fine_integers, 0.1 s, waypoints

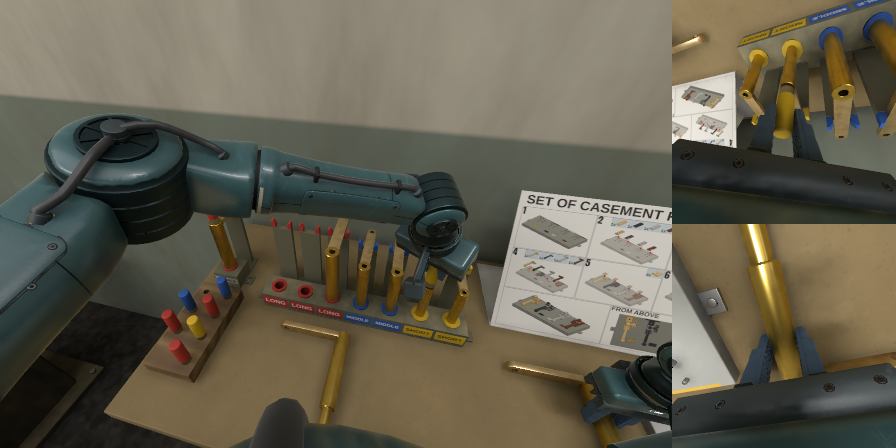R 192 -486 15, -1 -1 -100, 39 92 -1, 28. L 413 -243 191, 26 -34 -90, 79 61 0, 20. Base. Camera 113 -14 571, 76 -12 -64, -16 -99 0
19195,-48645,1532,-6196,-30727,113,2816,41301,-24286,19124,12098,24481,-2745,1982,0,0,0

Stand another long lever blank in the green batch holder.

19194,-48648,2083,-6218,-30750,115,39,41303,-24288,18716,12095,24485,-2745,34,-21,40,-2
